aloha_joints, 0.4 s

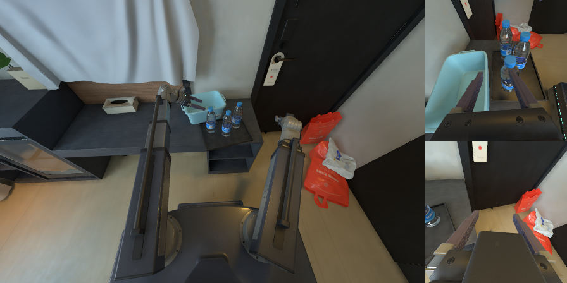R joints 27 7 4 0 -34 -7, 591 -447 241, 74 -38 -56, -39 -92 10, 80. L joints 4 118 120 53 -79 94, 743 28 234, 23 -77 -59, -97 -26 -5, 60. Torso joints 428. Camera 33 -4 826, 58 -3 -81, -5 -100 0
[0.067, 0.118, 0.120, 0.929, -1.387, 1.645, 0.75, 0.475, 0.007, 0.004, 0.005, -0.593, -0.127, 1.00, 0.428]

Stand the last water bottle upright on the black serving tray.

[0.044, 0.137, 0.139, 0.701, -1.361, 1.675, 0.55, 0.474, 0.007, 0.004, 0.004, -0.592, -0.127, 1.00, 0.428]
